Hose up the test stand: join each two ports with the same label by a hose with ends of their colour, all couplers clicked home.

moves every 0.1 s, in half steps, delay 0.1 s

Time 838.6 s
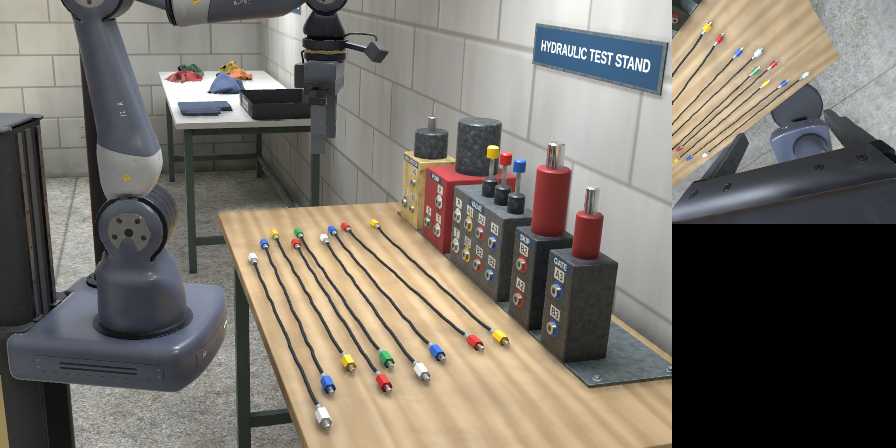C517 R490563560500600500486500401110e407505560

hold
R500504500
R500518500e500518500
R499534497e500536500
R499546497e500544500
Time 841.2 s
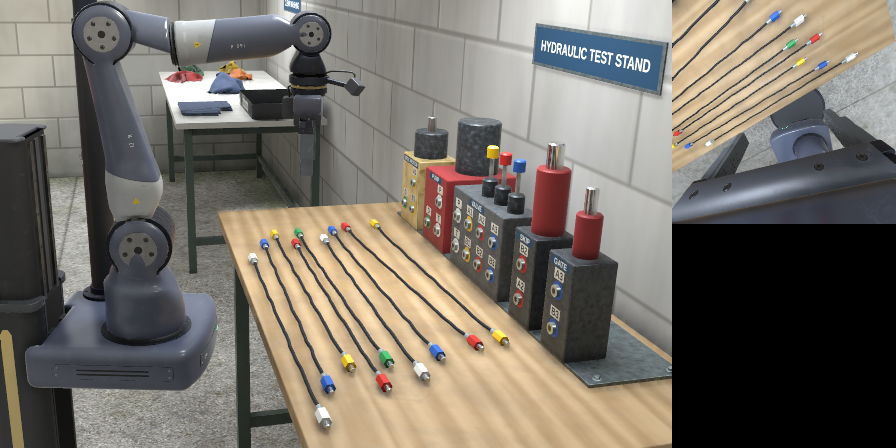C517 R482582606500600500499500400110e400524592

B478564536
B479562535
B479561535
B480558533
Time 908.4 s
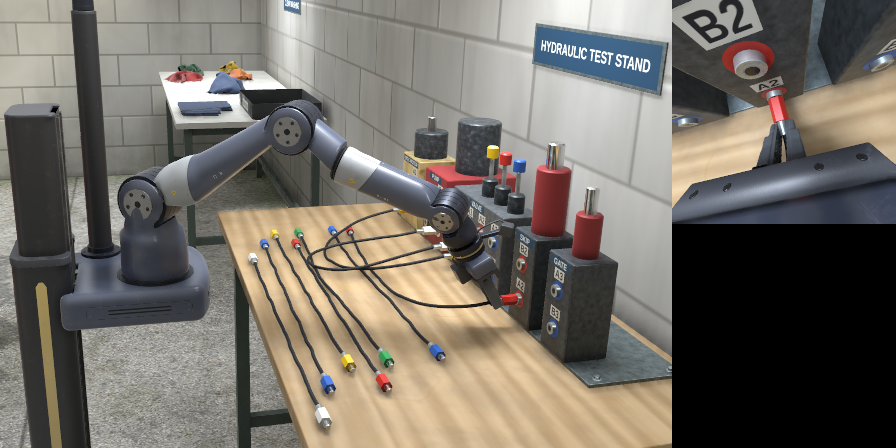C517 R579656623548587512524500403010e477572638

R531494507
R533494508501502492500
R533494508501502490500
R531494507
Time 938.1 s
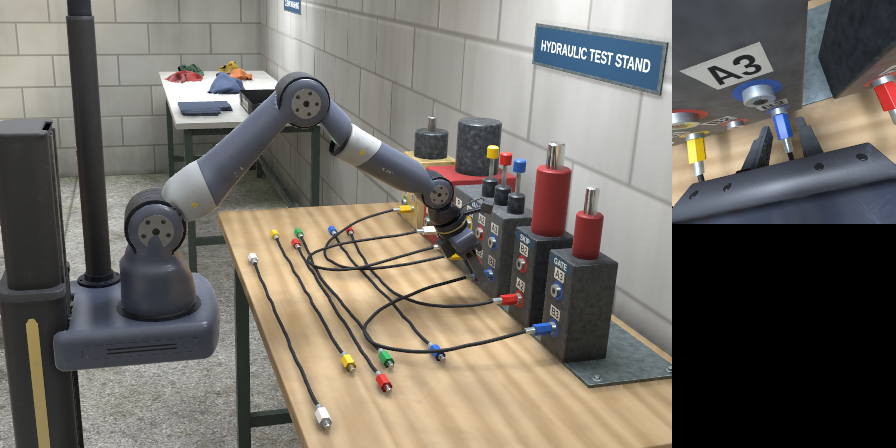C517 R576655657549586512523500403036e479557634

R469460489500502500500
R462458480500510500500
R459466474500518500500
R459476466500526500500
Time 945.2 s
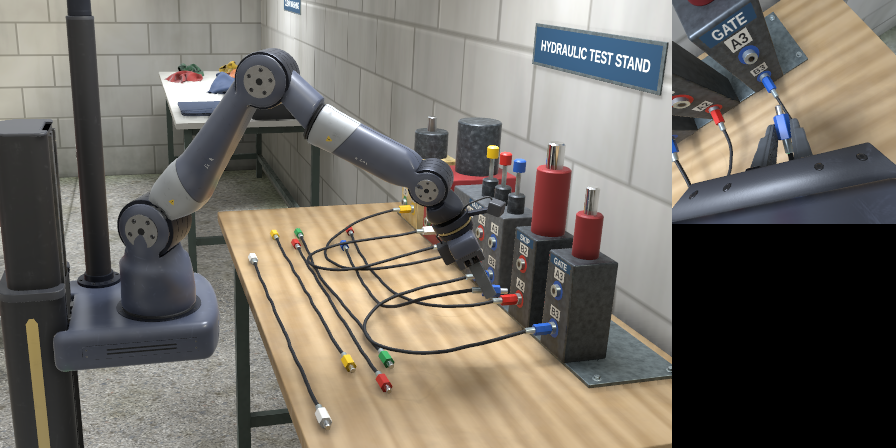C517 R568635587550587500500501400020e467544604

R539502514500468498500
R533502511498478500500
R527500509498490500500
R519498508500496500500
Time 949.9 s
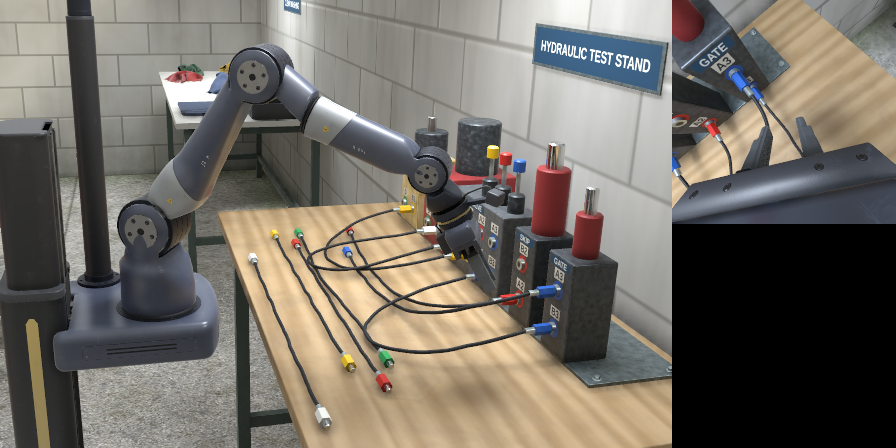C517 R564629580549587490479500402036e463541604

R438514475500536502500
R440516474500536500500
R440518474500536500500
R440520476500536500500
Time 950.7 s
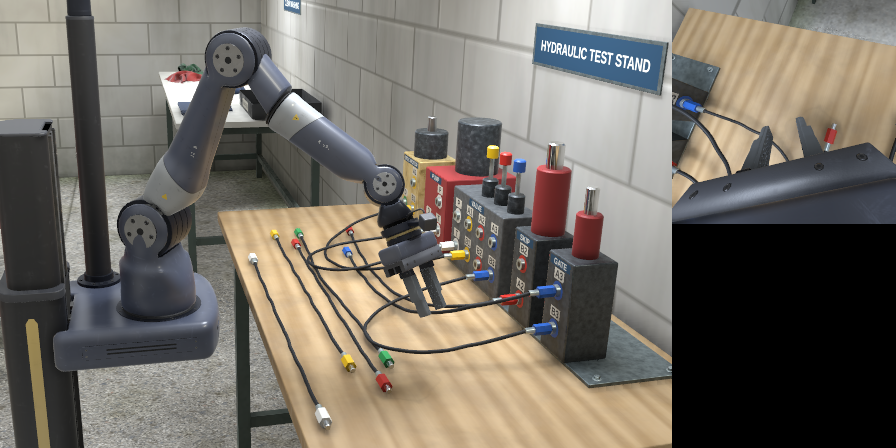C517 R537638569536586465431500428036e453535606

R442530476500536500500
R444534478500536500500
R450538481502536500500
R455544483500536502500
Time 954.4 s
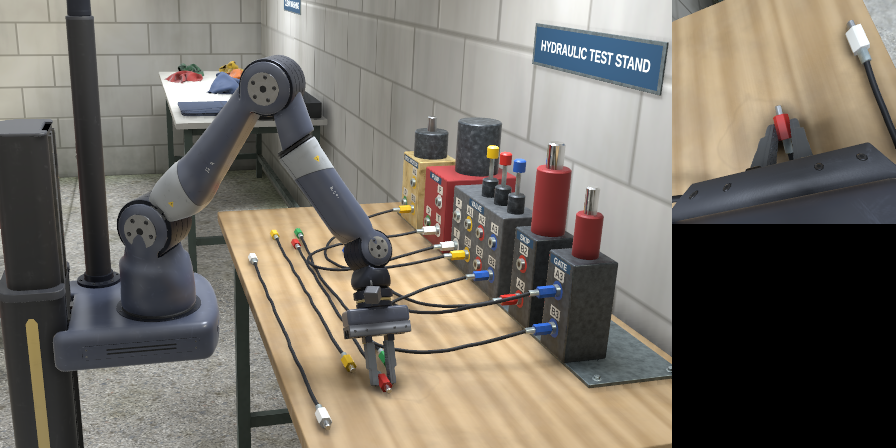C517 R518667561512586451403500476020e468546602

R508440505500488500500
R511430509500478500500
R519430514500468500500
R524436521500466500500
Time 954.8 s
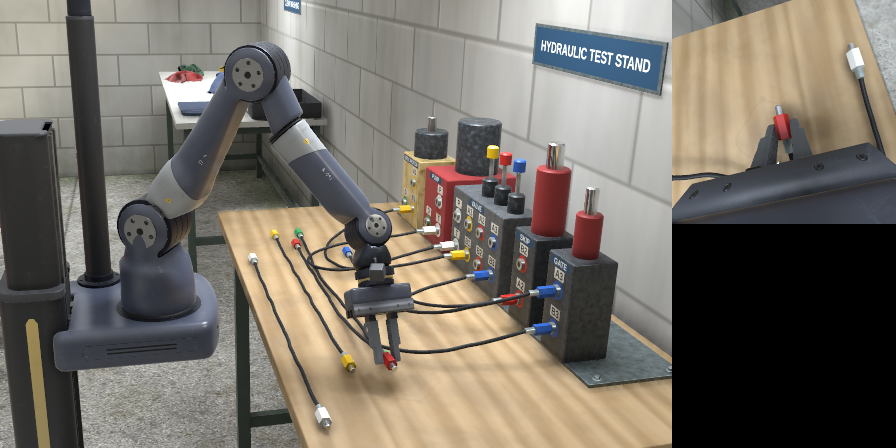C517 R520656562517586453406500467020e460539604

R529438529500464500500
R532446538500464500500
R534452544502464500500
R535460552502466500500
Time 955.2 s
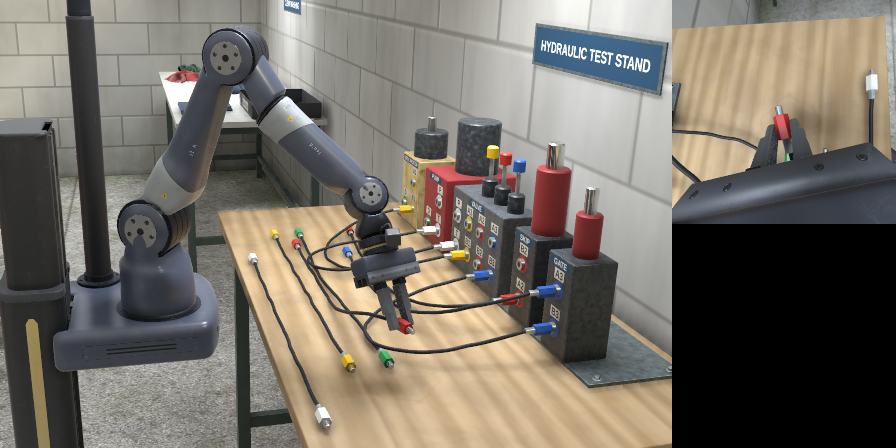C517 R526643568528587459418499443020e451534607

R534468558500464498500
R532476562500464498500
R527482565500466500500
R529486569500464500500
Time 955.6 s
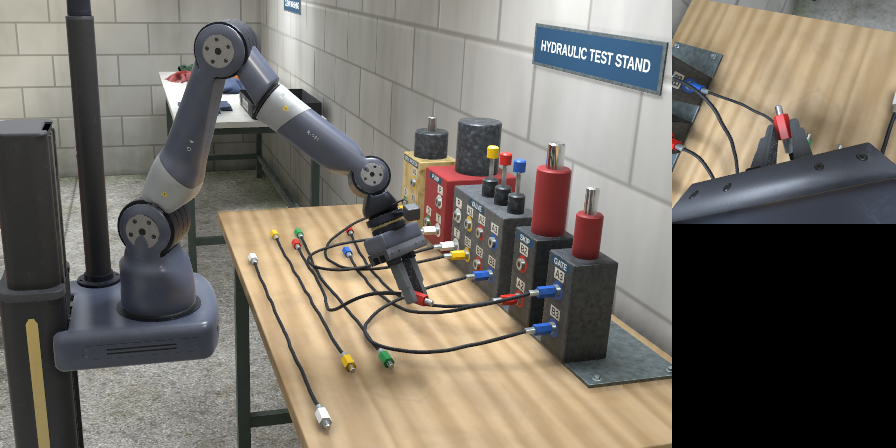C517 R534636581539587468436500423020e448532611

R529490569500464500500
R529494567502464500500
R529498567502464500500
R529500567500466500500
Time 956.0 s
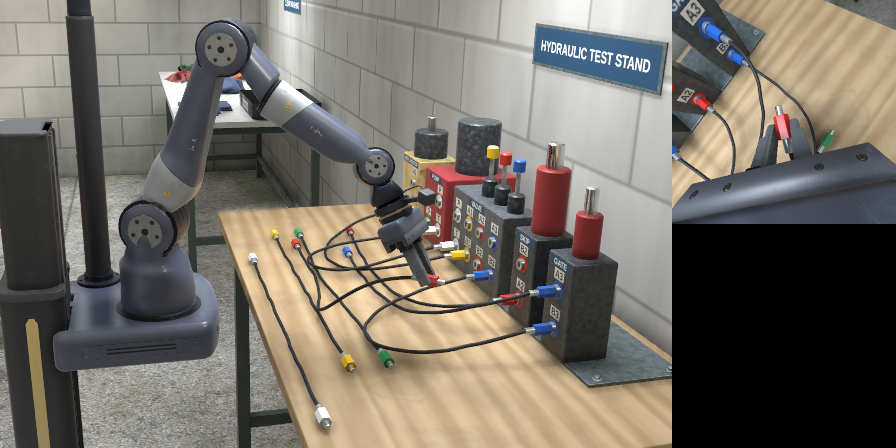C517 R540633596545587480460500408020e448531614

R533500568500466500500
R538502564500464500500
R542506559500464500500
R549508551502464500500
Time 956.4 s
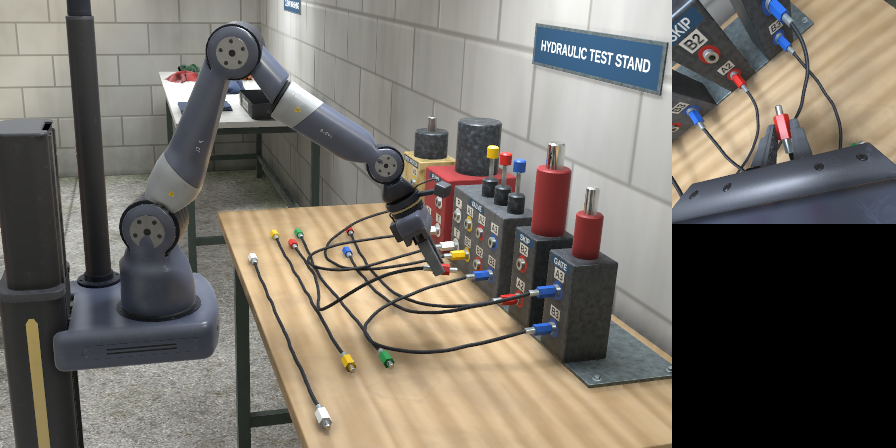C517 R548634611549587492486500401020e452533617

R554506542502466500500
R557506534500466500500
R557506528500468498500
R552504521500478498500
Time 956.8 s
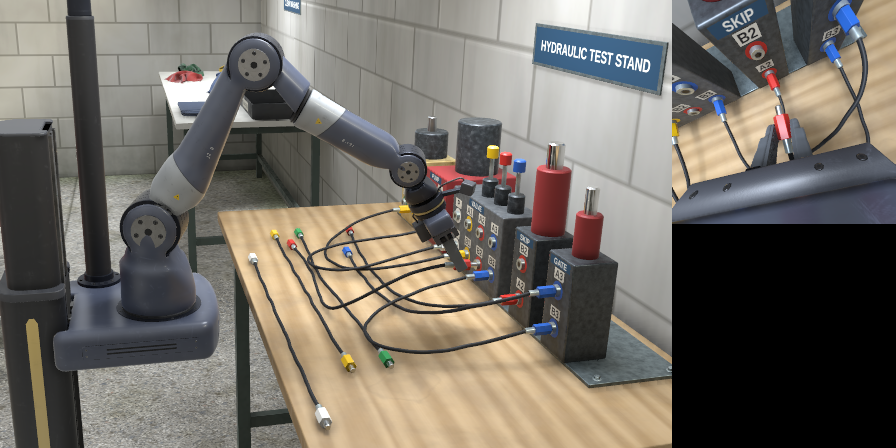C517 R560636621549587506512500401020e461539618

R543502513500488500500
R533498509
R524498504
R512498503
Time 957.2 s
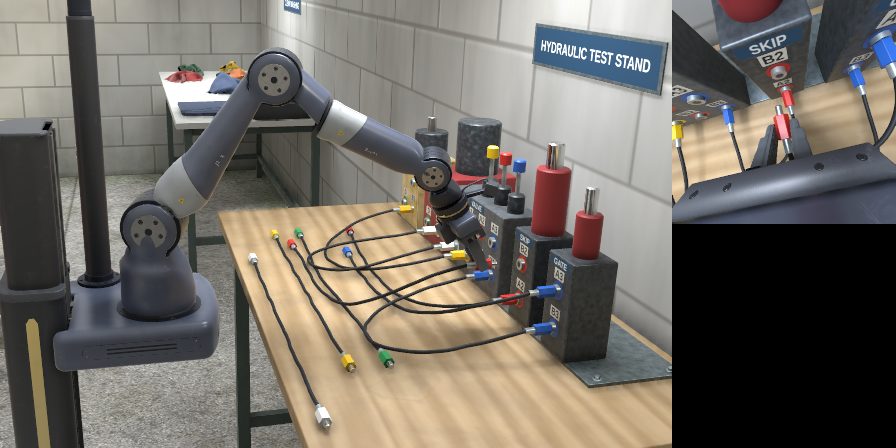C517 R571636625548587512524500403020e469545618

R504498500
R500498500
hold
hold
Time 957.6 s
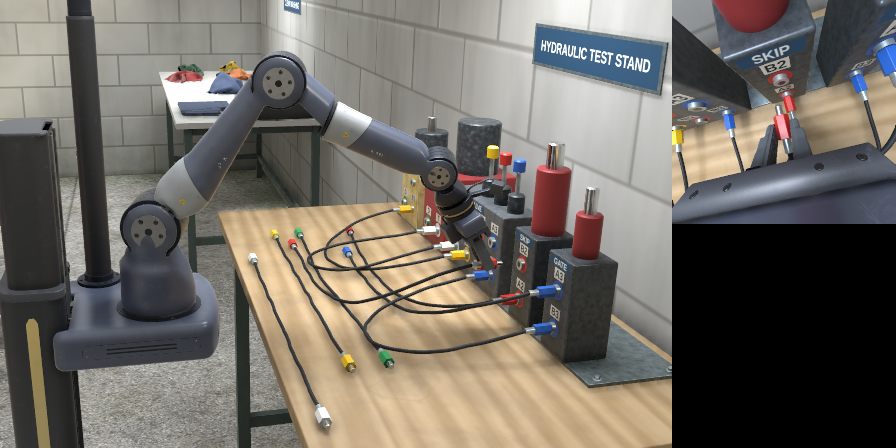C517 R573637625548587512524500403020e470546618

hold
hold
hold
hold
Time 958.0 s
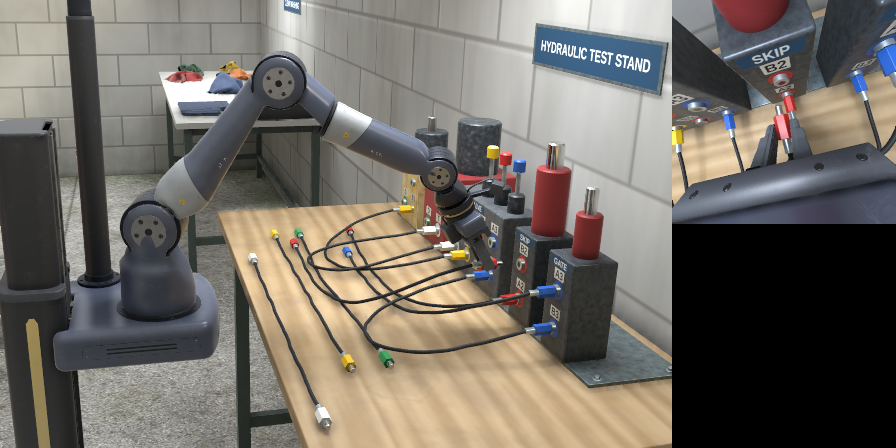C517 R573637625548587512523500403020e470546618

hold
hold
hold
R507498495
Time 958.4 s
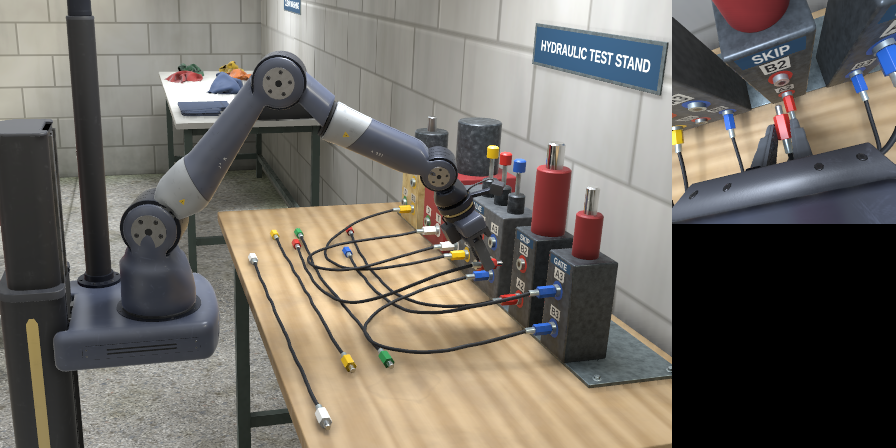C517 R573637625548587512523500403020e470546618

R513498489
R519500488500500498500
R521498492
R519498496
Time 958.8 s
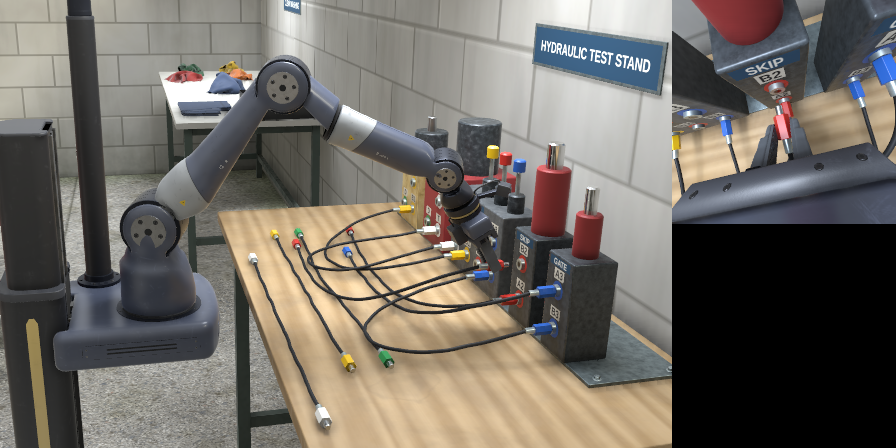C517 R576637623549587512523500403020e472548617

R516498498
R518496502
R522498504
R525498507
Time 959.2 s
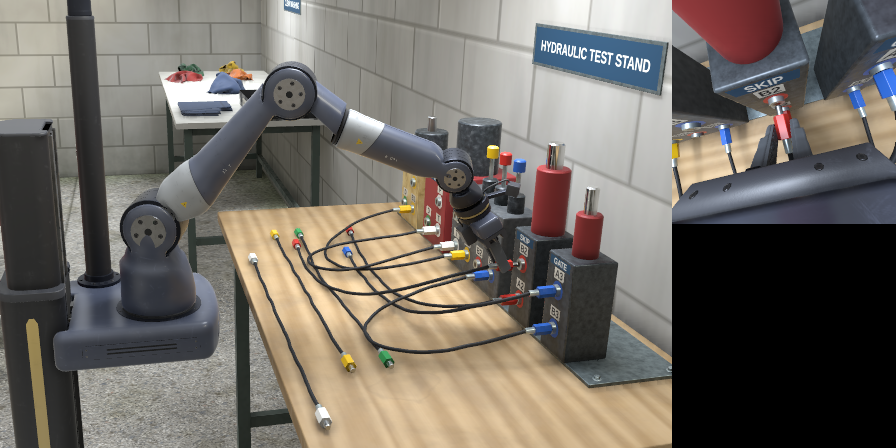C517 R581636623549587512523500403020e475550617

R527496507500500498500
R533496507501500494500
R539496508
R539496508
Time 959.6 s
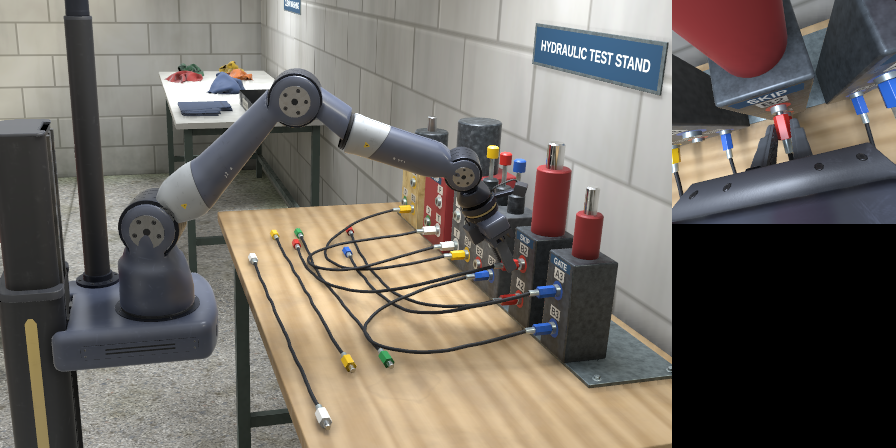C517 R583636624547588512524500403020e478554617

R535496508
hold
R527496507
R512496501501500492500
R496498498501500494500
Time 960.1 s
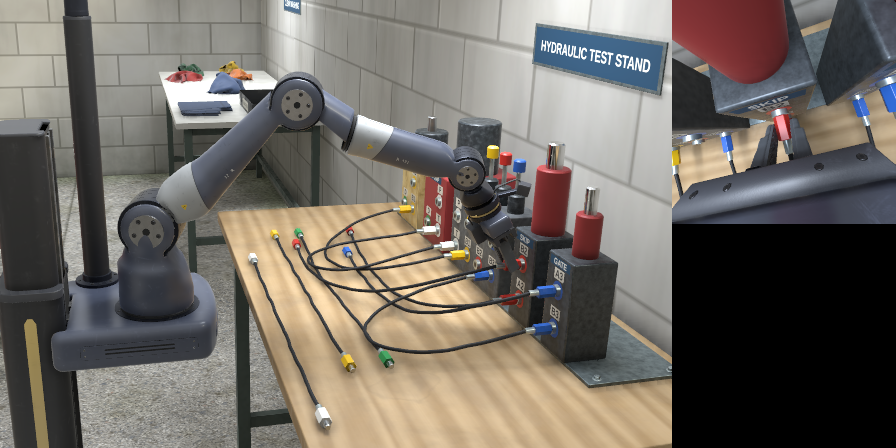C517 R585637624546588512524500403020e480555618

R492498497
hold
R494498499
hold
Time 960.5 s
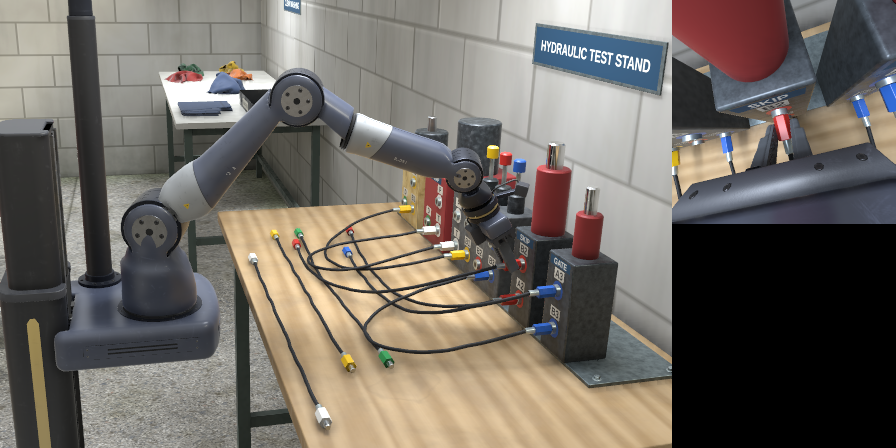C517 R584637624548587512524500403020e478553618

R494498499500500500510
R494498499500500500509
hold
hold
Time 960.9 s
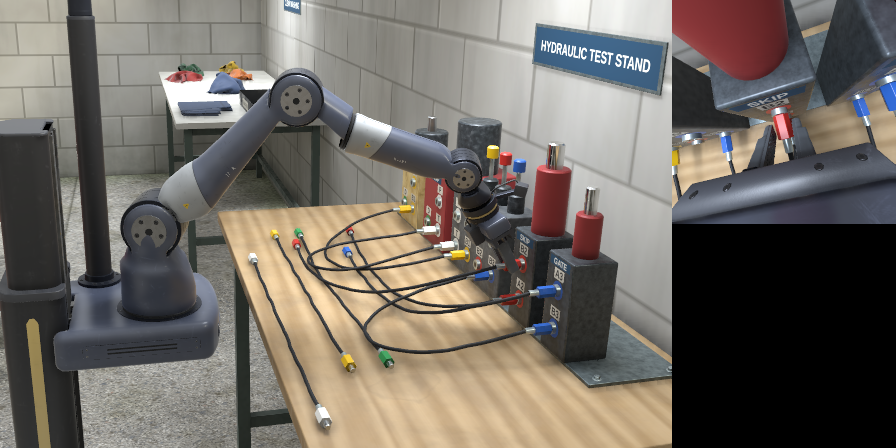C517 R584637624548587512524500403029e478553617

R496498498
R484502496500500498500
R475504493
R475502493500500496500
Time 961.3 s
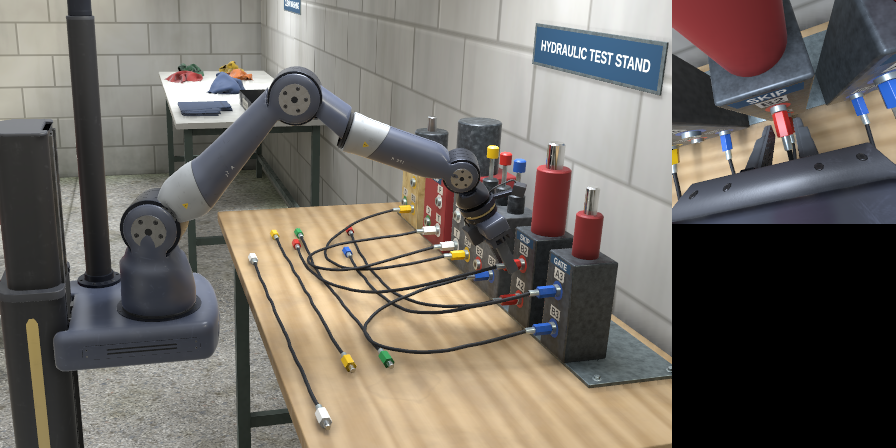C517 R583637624549586512524500403029e477552617

R481502494
hold
R496500498
hold
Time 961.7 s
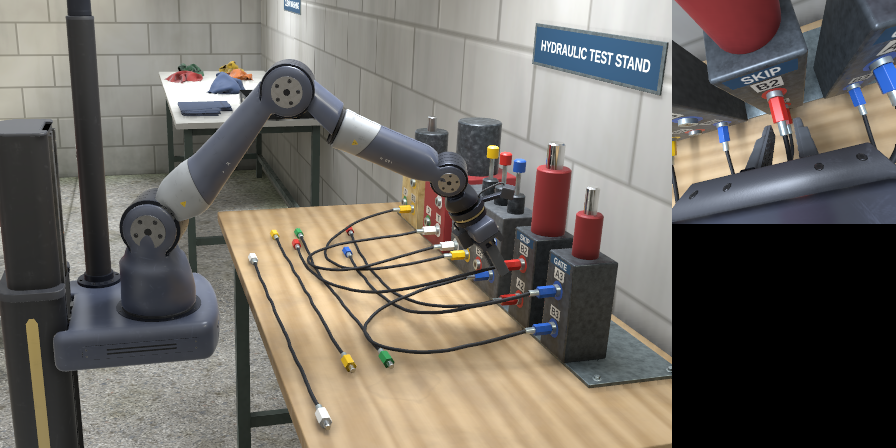C517 R579638623550586512524500403029e474549617

R498498500500500500493
R498498500
hold
hold
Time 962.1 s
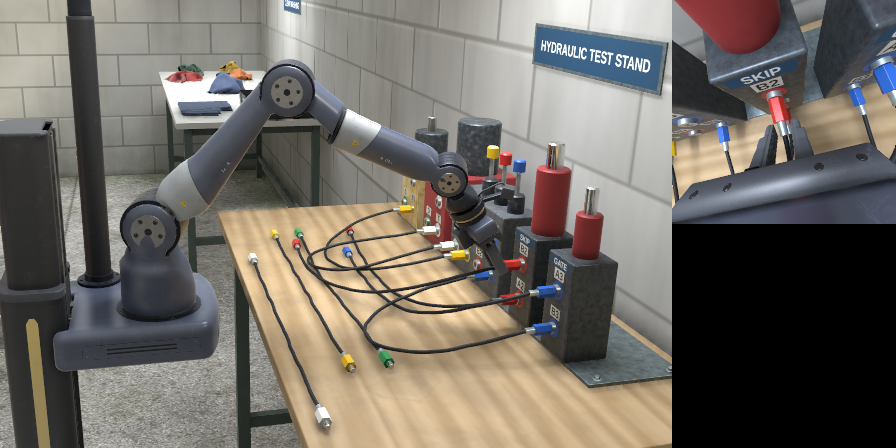C517 R579638623550586512524500403022e474549617

R498498500500502500478
hold
hold
hold
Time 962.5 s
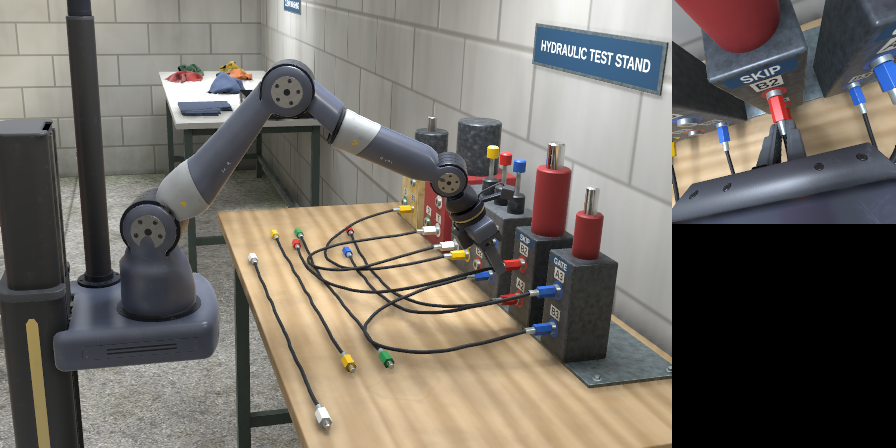C517 R579638623550586512523500403010e474549617

R504496500
R510494501500500500500
R518492504
R526492505
R531494507
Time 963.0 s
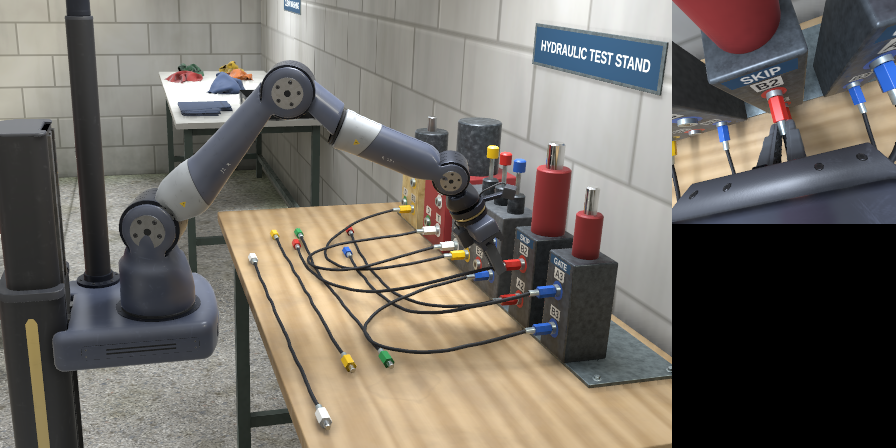C517 R579638623548587511523500403010e475550617

R535494508
R537494508
R537494508501500490500
R526494505501500490500
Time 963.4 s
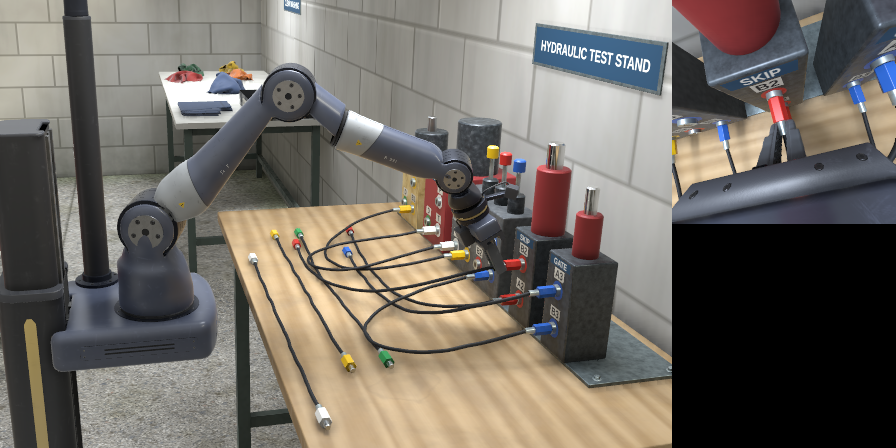C517 R579638623546588511523500403010e476552617

R508494501501500494500
R498496500
R498496500
R500496500500500496526
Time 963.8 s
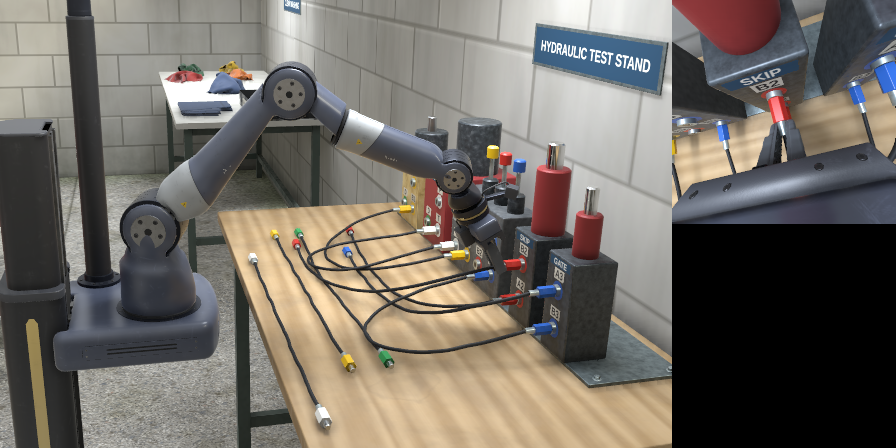C517 R579638623547588511524500403010e475550617

hold
hold
hold
hold
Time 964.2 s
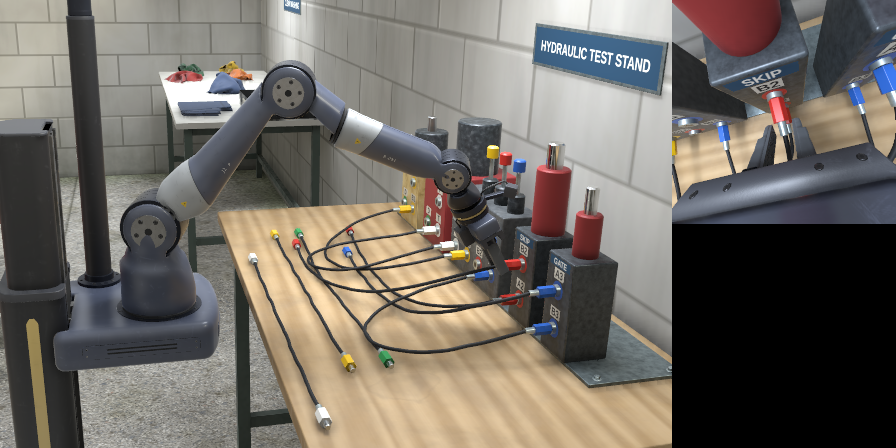C517 R579637623548587511524499403030e475550617

hold
hold
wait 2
R492484497
R480470498502500500500
